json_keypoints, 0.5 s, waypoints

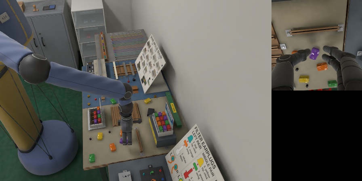R 881 -404 54, -2 -3 -100, 12 -99 3, 37, tips 0 -30 176, 15 29 178, -15 28 178. Base. Camera 1050 -1227 1188, -10 74 -67, 99 10 -3
{"arm": {"points": [883.3, -400.5, 174.4, 877.2, -376.1, 53.7, 884.1, -432.2, 55.3], "thumb": [0.0, -30.5, 176.3], "index": [15.2, 28.7, 177.8], "middle": [-15.2, 28.4, 178.0]}, "base": [0.0, 0.0, 0.000]}

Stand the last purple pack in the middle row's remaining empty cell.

{"arm": {"points": [882.8, -398.8, 143.2, 876.9, -374.4, 22.5, 884.0, -430.6, 24.1], "index": [15.2, 27.8, 177.7], "middle": [-15.2, 28.2, 178.0]}, "base": [0.0, -1.0, 0.000]}
